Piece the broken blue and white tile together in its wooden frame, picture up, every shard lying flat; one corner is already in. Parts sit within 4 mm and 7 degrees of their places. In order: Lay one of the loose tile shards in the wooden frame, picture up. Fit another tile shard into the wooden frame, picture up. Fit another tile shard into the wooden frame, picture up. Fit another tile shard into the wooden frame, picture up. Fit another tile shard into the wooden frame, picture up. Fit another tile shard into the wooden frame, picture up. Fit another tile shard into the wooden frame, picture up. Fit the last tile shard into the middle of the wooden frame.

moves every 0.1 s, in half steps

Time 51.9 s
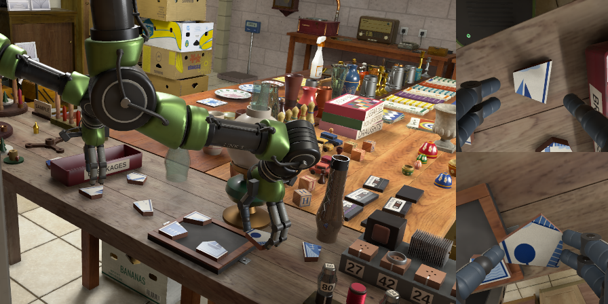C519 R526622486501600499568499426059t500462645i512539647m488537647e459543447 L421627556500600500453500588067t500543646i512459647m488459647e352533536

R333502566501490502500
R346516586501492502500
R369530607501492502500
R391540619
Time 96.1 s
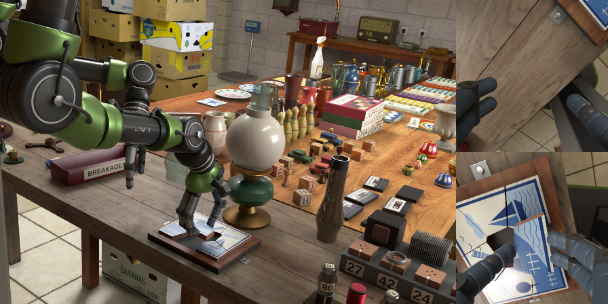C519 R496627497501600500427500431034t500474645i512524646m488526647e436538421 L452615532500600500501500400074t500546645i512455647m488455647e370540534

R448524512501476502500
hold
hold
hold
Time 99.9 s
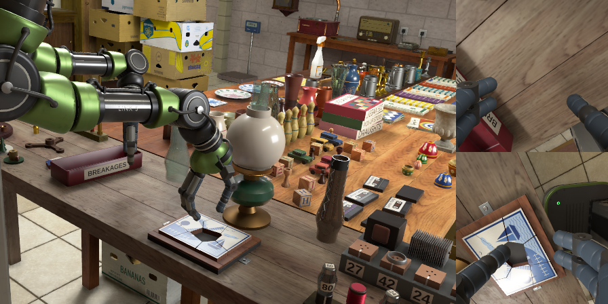C519 R501608482500600501414500450045t500468645i512530646m488530647e422533418 L443614571501600500523500403074t500546645i512455647m488455647e382541524

R539442430497538499500 L405496648503432501500
R523464457497524499500 L382496617501414502500
L368498584499402503500
R505492490 L362498555499394503500
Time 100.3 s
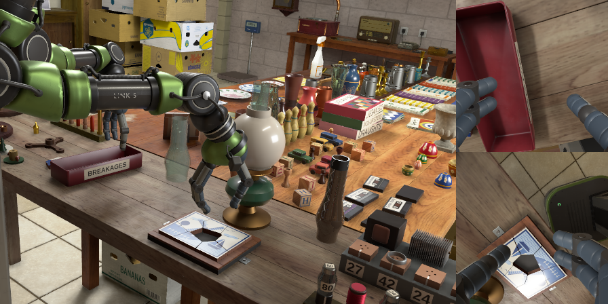C519 R506601474500600500406500465045t500468645i512530646m488530647e417532423 L427614591502600500560499420075t500546645i512455647m488455647e390542524

L363500537499392503500
L365500529499390503500
L367502525499390503500
L366504524501390502500
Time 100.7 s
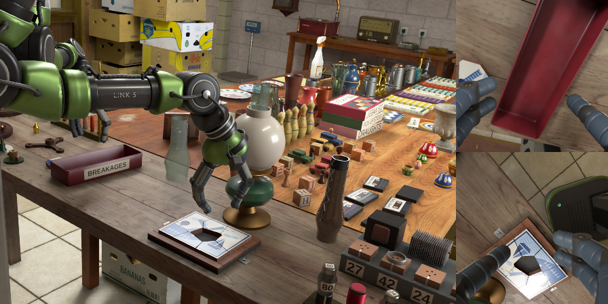C519 R506600473500600500406500465045t500468645i512530646m488530647e417532423 L406614597501600500594499465075t500546645i512455647m488455647e397541519

L367512523501390502500
L376530522501398502500
L393548518499412503500
L423564513499438503500
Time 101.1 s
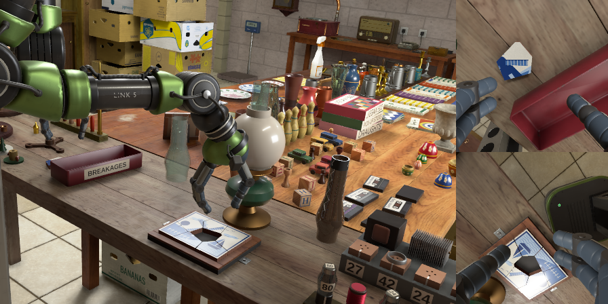C519 R506600473500600500406500465045t500468645i512530646m488530647e417533423 L387618600501600500598499519075t500546645i512455647m488455647e403541520

L455568507499462503500
L481552503
hold
hold
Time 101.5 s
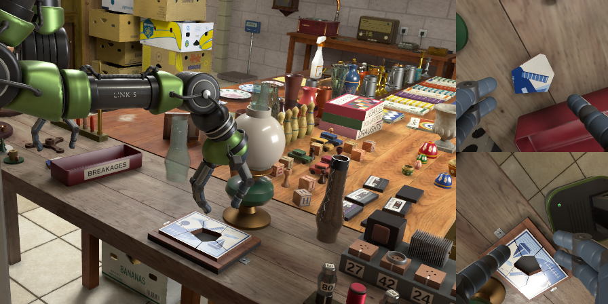C519 R506600473500600500406500465045t500468645i512530646m488530647e417533423 L381626601500600500594500535075t500546645i512455647m488455647e403542523

hold
R499500498
L500500500
L500504500
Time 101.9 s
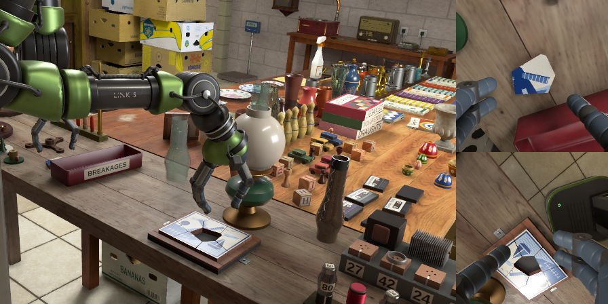C519 R506600473500600500406500465045t500468645i512530646m488530647e417532423 L381627601500600500594500535075t500546645i512455647m488455647e403542523

L498520501
L498538501
L500550500
L500554500t500499500
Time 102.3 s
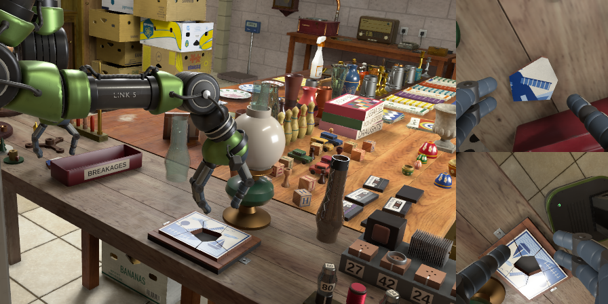C519 R506600473500600500406500465045t500468645i512530646m488530647e417532423 L381632601500600500594500535074t500546645i512455647m488455647e402542525

L500546500t500496500i500503500m500503500
L500538500t500498500i500501500m500502500
Lt500496500i500503500m500503500
Lt500501500i500500499m500501500
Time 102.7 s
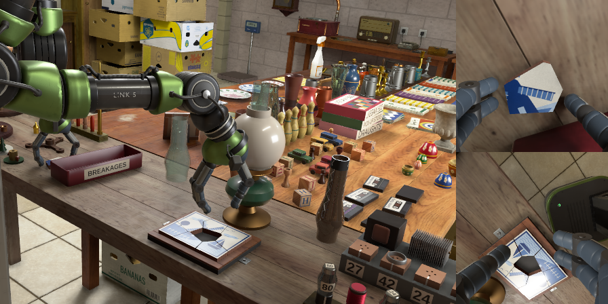C519 R506600473500600500406500465045t500468645i512530646m488530647e417532423 L381638601500600500594500535069t500543645i512457647m488457647e401542528

L500504500
Lt500496500i500504500m500504500
Li500505500m500505500
Lt500495500i500505500m500505500
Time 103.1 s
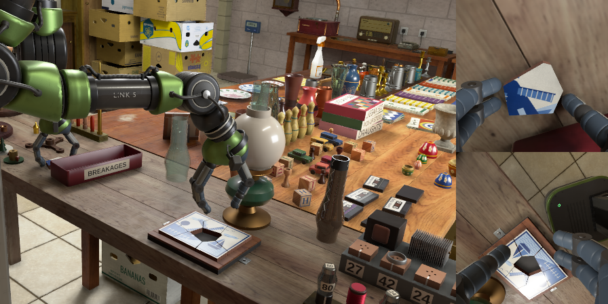C519 R506600473500600500406500465045t500468645i512530646m488530647e417532423 L381638601500600500594500535063t500540645i512460646m488460647e400543528

Lt500495500i500505500m500505500
Lt500495500i500505500m500505500
Lt500495500i500505500m500505500
Lt500501500i500499500m500505500
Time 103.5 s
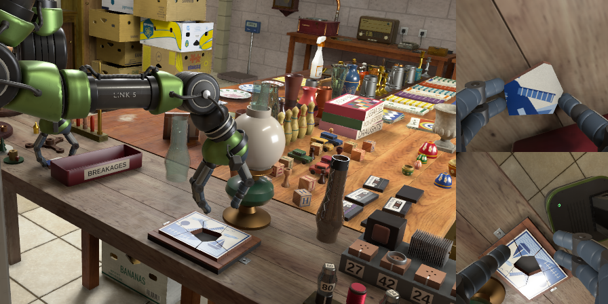C519 R506600473500600500406500465045t500468645i512530646m488530647e417532423 L381638601500600500594500535055t500537645i512463647m488466647e400543528

Lt500501500m500505500
Lm500505500
Lt500497500i500502500m500501500
Lt500492499i500505500m500503499
Lt500488498i500509499m500506498
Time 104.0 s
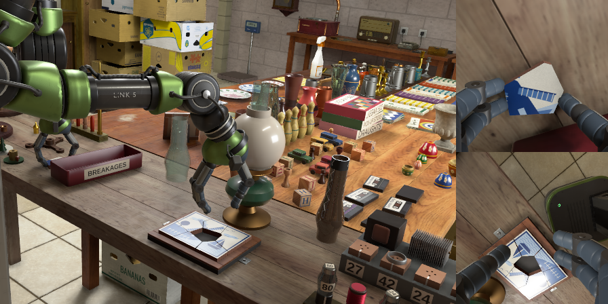C519 R506600473500600500406500465045t500468645i512530646m488530647e417532423 L381638601500600500594500535054t500536645i512463647m488468647e400543528

Lt500488498m500508498
Li500510499m500510498
Lt500489498
hold
hold
hold
hold
L502500499
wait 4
L500478500
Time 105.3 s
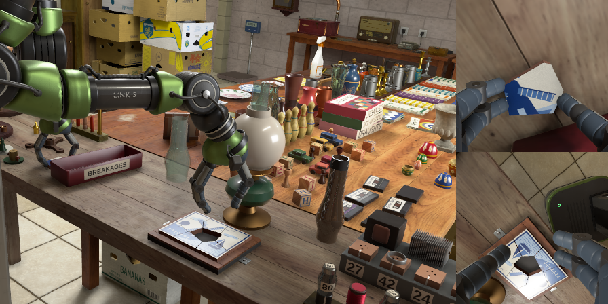C519 R506600473500600500406500465045t500468645i512530646m488530647e417532423 L381638601500600500594500535052t500535645i512464647m488468646e400542528

L500454500
L500416500
L503384498500502500500
L513360499500508500500
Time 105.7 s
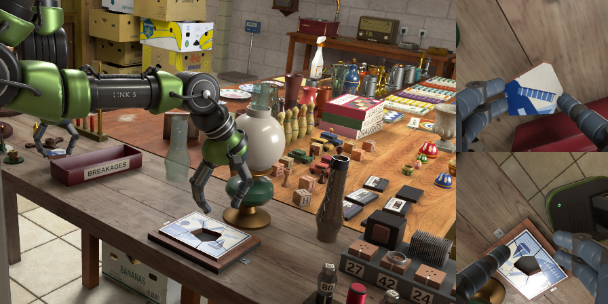C519 R506600473500600500406500465045t500468645i512530646m488530647e417532423 L381628601500600500594500535052t500535645i512464647m488468646e402542524

L528346499500516500500
L555348501500532500500
L581356501499546498500
L611376503499562498500
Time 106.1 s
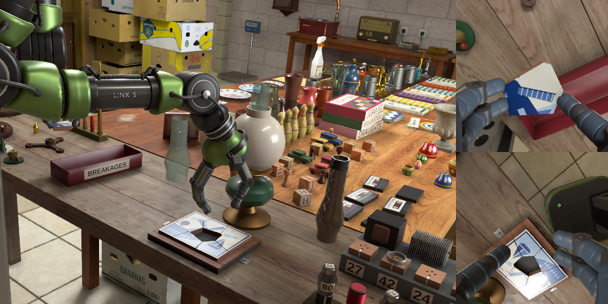C519 R506600473500600500406500465045t500468645i512530646m488530647e417532423 L388605602500600501597500522052t500535645i512464647m488468646e403541518

L633396504499574498500
L649416503502582499500
L658426502503586498500
L661436493510584496500
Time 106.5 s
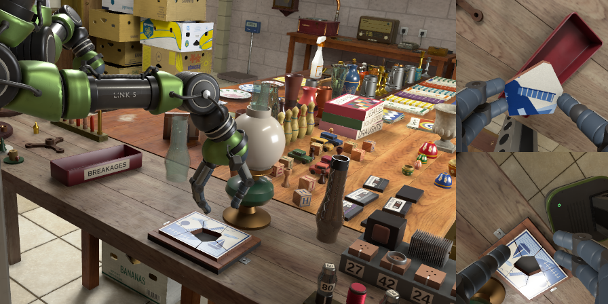C519 R506600473500600500406500465045t500468645i512530646m488530647e417532423 L409591603499600501598501482052t500535645i512464647m488468646e395541519

L661444478513582494500
L656454451514578491500
L645464422511576491500
L631472393507574493500
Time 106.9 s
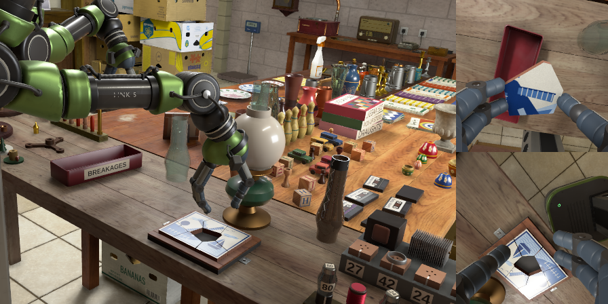C519 R506600473500600500406500465045t500468645i512530646m488530647e417532423 L433583598503600507582501443052t500535645i512464647m488468646e389542523

L616480372506572494500
L603484359501570494500
L594486353500570496500
L586492348497570499500
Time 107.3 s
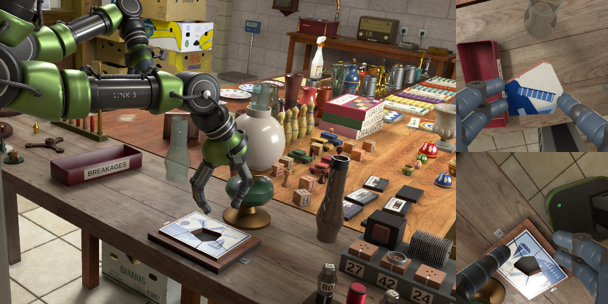C519 R506600473500600500406500465045t500468645i512530646m488530647e417532423 L451580578508599508556502417052t500535645i512464647m488468646e382541523

L577502345495568503500
L562520340492562510500
L550540340490554518500
L553564353492536517500
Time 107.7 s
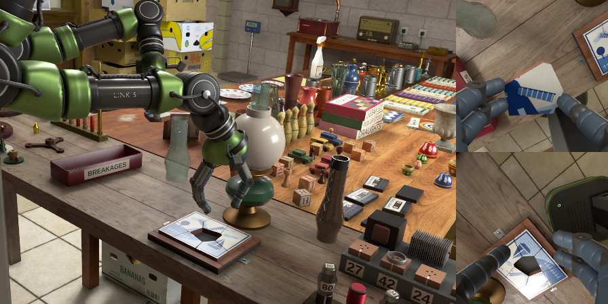C519 R506600473500600500406500465045t500468645i512530646m488530647e417532423 L461582554505600503525502403052t500535645i512464647m488468646e379542530

L566582366495516510500
L578598380496498505500
L584606390498484501500
L586612396497476499500
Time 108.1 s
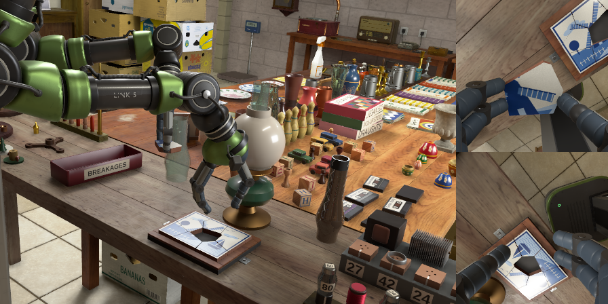C519 R506600473500600500406500465045t500468645i512530646m488530647e417532423 L472595535500600501521501402052t500535645i512464647m488468646e384543537

L587614398499472498500
L587614398498472497500
L585614399498472497500
L583612403498472497500
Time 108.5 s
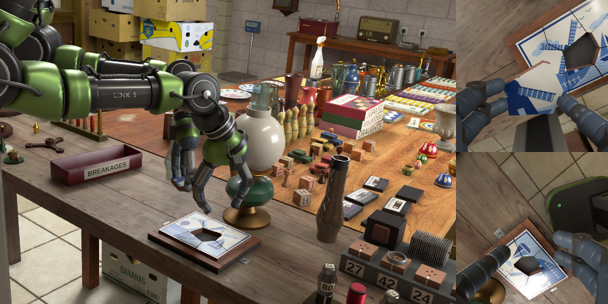C519 R506600473500600500406500465045t500468645i512530646m488530647e417532423 L486612519499600501535501406052t500535645i512464647m488468646e395543539

L579606407499472498500
L567588422499478498500
L550566440499482498500
L530542462
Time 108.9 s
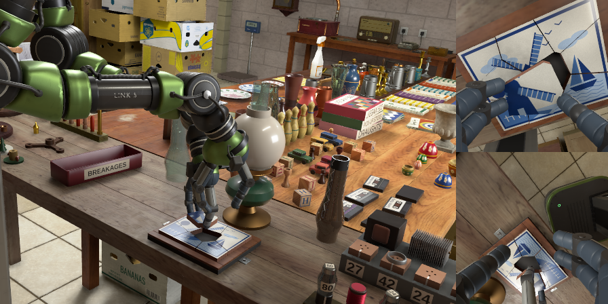C519 R506600473500600500406500465045t500468645i512530646m488530647e417532423 L497627507499600501546501411052t500535645i512464647m488468646e409542536

hold
hold
hold
hold
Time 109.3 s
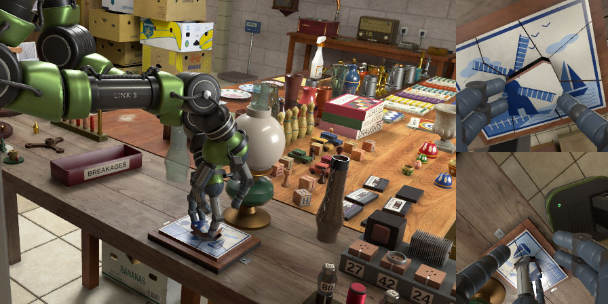C519 R506600473500600500406500465045t500468645i512530646m488530647e417532423 L499630504500600500548500413052t500535645i512464647m488468646e412542535

hold
L500506500501500497500
L498512501502500496500
L498514501
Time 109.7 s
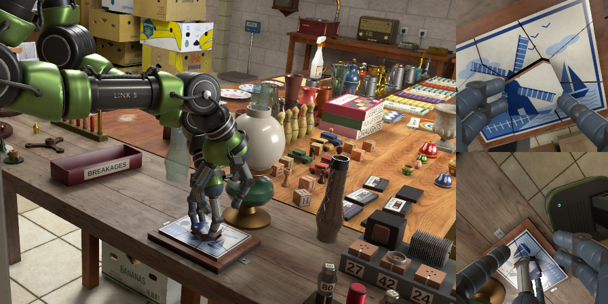C519 R506600473500600500406500465045t500468645i512530646m488530647e417532423 L499631504501600501549500413052t500535645i512464647m488468646e412542535

L497510499
L497508499
L497508499
hold
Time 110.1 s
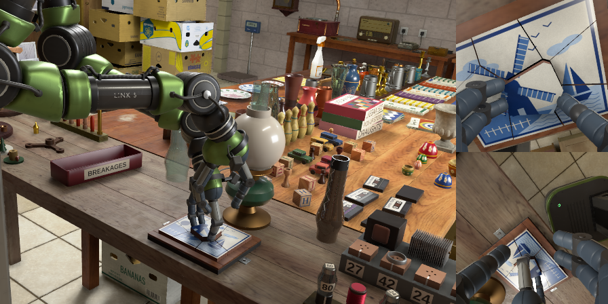C519 R506600473500600500406500465045t500468645i512530646m488530647e417532423 L499633504501600501548500413052t500535645i512464647m488468646e412542535

L500504500
hold
L498502501t500492499i500507499m500507499
Lt500497500i500503500m500502500
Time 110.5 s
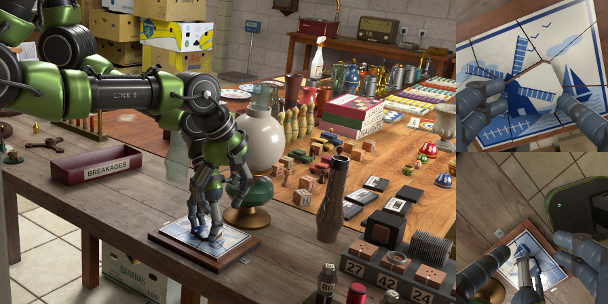C519 R506600473500600500406500465045t500468645i512530646m488530647e417532423 L499633504502600501548500413053t500536645i512464647m488468646e413541535

Lt500501500i500499500m500499500
Lt500502500i500498500m500498500
L497500499t500503500i500496500m500496500
Lt500504500i500495500m500495500
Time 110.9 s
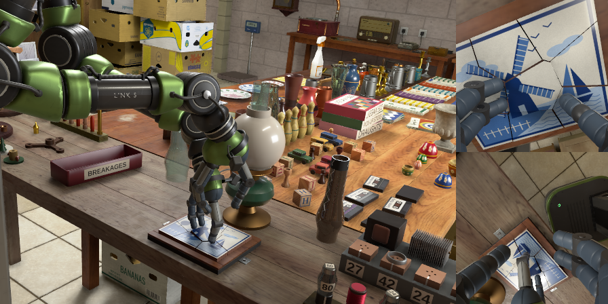C519 R506600473500600500406500465045t500468645i512530646m488530647e417532423 L499633504501600501548500413058t500538645i512461647m488466646e413541535

Lt500505500i500495500m500490500
Li500496500m500490500
Lm500491500
Lm500493500
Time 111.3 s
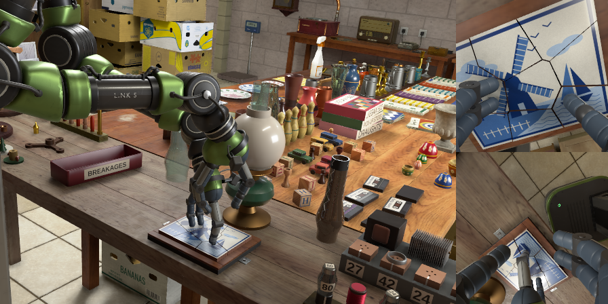C519 R506600473500600500406500465045t500468645i512530646m488530647e417532423 L499633504501600501548500413069t500543645i512457647m488456646e413541535

Lm500496500
hold
Lm500501500
Lm500504500
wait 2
Lm500502500
L498496501m500502500
L497480499
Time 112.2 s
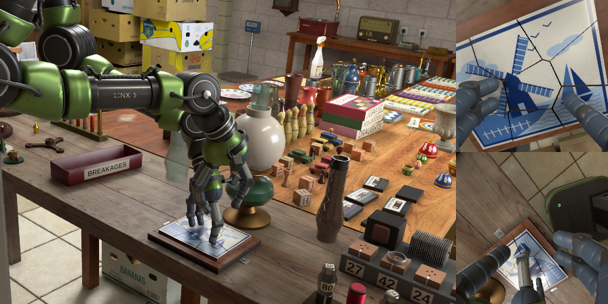C519 R506600473500600500406500465045t500468645i512530646m488530647e417532423 L499633504501600501548500413069t500543645i512457647m488458646e413541535

L493456500498500501500
L483424504i500501500
L470398509t500505500i500497500m500496500
L453380520499500503500t500513500i500489500m500487500
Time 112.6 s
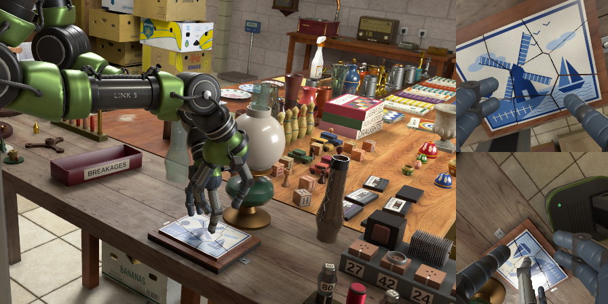C519 R506600473500600500406500465045t500468645i512530646m488530647e417532423 L497624504501600501548500412070t500544645i512456647m488458646e407542536

L443374526t500520500i500481500m500479500
L443390529
L451414524
L467446516
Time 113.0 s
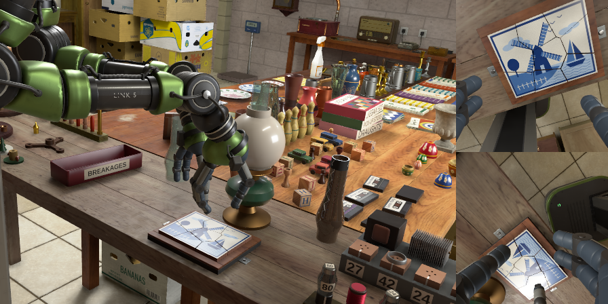C519 R506600473500600500406500465045t500468645i512530646m488530647e417532423 L489607508500600500548500412107t500563645i512439647m488438647e396543538

hold
Lt500501500i500499500
hold
hold
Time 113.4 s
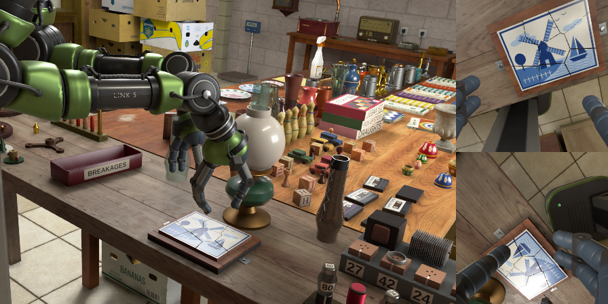C519 R506600473500600500406500465045t500468645i512530646m488530647e417532423 L487603509500600500548500412110t500564645i512437647m488437646e394543539

hold
hold
hold
hold
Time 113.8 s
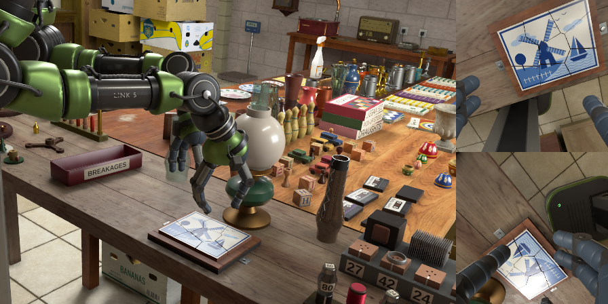C519 R506600473500600500406500465045t500468645i512530646m488530647e417532423 L487603509500600500548500412110t500564645i512437647m488437646e394543539

hold
hold
hold
hold
